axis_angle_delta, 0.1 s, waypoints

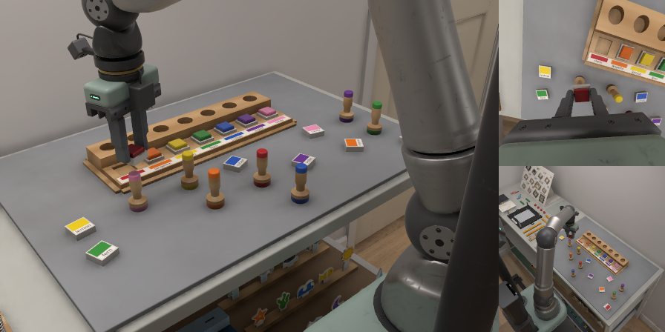R 448 239 974, 0 0 -100, 35 -94 -1, 32. Camera -229 556 1371, 67 -54 -51, -64 -77 -1

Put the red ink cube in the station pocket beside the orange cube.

position: 8.5 -2.4 -2.5; rotation: -0.02 -0.02 -1.00 12.2; gripper: 2.2
